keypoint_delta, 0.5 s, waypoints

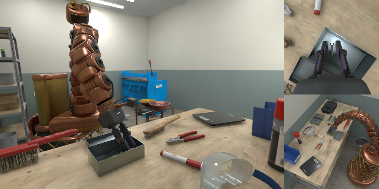R -50 253 458, 46 87 -18, -36 0 -93, 23. Camera 292, 0 18 98, 100 2 0

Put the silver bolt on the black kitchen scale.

R505518499498500494500499503
